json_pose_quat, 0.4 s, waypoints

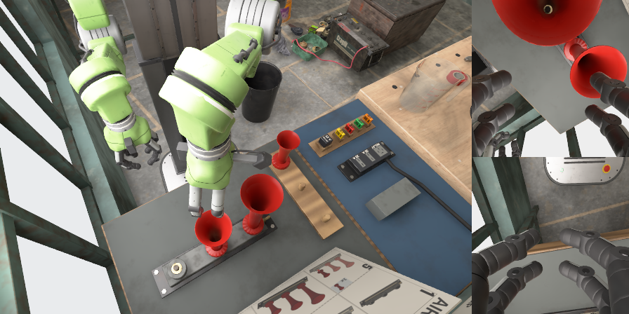R 260 -198 121, 0 0 -100, 0 100 0, 17, tips 18 -17 146, 18 17 146, -18 16 146, -18 -16 146. L 458 -68 248, 1 -1 -100, 87 -49 1, 74, tips 19 45 146, 18 -45 146, -18 -44 146, -18 45 146. Base. Camera 658 -114 715, -46 20 -86, 36 93 3
{"right": {"position": [0.260, -0.198, 0.121], "rotation": [0.002, -0.001, -1.000, -0.002], "gripper": 0.017, "thumb": [0.018, -0.017, 0.146], "index": [0.018, 0.017, 0.146], "middle": [-0.018, 0.016, 0.146], "ring": [-0.018, -0.016, 0.146]}, "left": {"position": [0.458, -0.068, 0.248], "rotation": [0.007, 0.864, 0.504, 0.002], "gripper": 0.074, "thumb": [0.019, 0.045, 0.146], "index": [0.018, -0.045, 0.146], "middle": [-0.018, -0.044, 0.146], "ring": [-0.018, 0.045, 0.146]}, "base": [0.000, 0.000, 0.000]}

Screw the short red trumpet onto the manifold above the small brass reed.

{"right": {"position": [0.259, -0.197, 0.121], "rotation": [0.001, -0.001, -1.000, 0.000], "thumb": [0.018, -0.016, 0.147]}, "left": {"position": [0.368, 0.028, 0.228], "rotation": [0.044, 0.875, 0.481, 0.027], "ring": [-0.018, 0.045, 0.147]}}
